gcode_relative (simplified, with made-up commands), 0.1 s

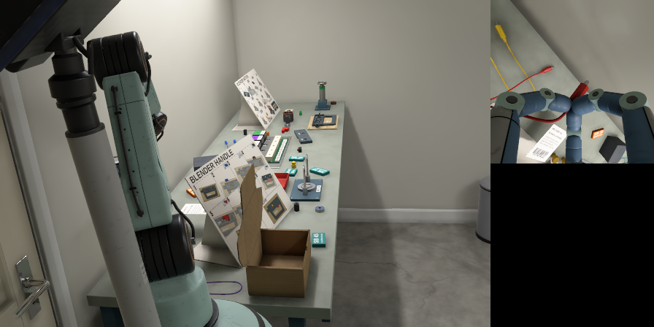R 262 -450 1088, 45 -22 -87, 29 -88 37, 3, tips 0 -10 131, 8 4 128, -6 6 132. Base. Camera -396 795 1629, 22 -91 -34, -97 -21 -9

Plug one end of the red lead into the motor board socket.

G91 G1 X-0.5 Y-1.5 Z23.0 A-1.2 B0.3 C1.0 S0.0
M100 (thumb) 0.0 -2.0 1.0
M100 (index) 2.9 0.8 1.9
M100 (middle) -3.0 1.0 1.0
